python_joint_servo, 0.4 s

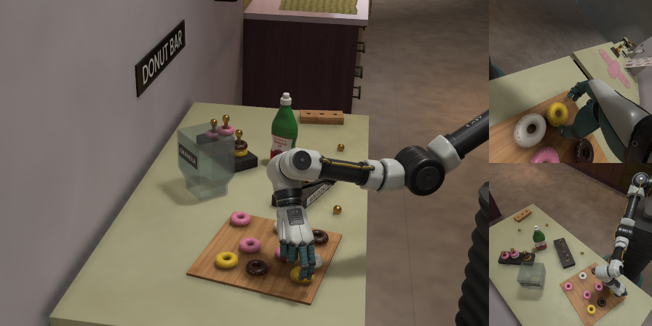R joints 51 -4 53 36 -101 -81, 582 -82 55, 0 2 -100, -4 100 2, 62, tips 15 8 124, 24 85 126, 7 85 125, -10 41 66, -22 39 59. Torso joints 451. Base. Camera 930 1124 935, -16 -88 -45, -99 17 1
arm.servo_j([0.897, -0.078, 0.928, 0.626, -1.765, -1.408])
arm.gripper.move(0.062)
arm.move_thumb(0.015, 0.008, 0.124)
arm.move_index(0.024, 0.085, 0.126)
arm.move_middle(0.007, 0.085, 0.125)
arm.move_ring(-0.010, 0.041, 0.066)
arm.move_little(-0.022, 0.039, 0.059)
torso.move(0.451)
base.move(0.000, 0.000, 0.000)

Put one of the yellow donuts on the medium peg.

arm.servo_j([0.934, -0.072, 0.859, 0.637, -1.827, -1.541])
arm.gripper.move(0.063)
arm.move_ring(-0.010, 0.041, 0.065)
arm.move_little(-0.021, 0.039, 0.059)
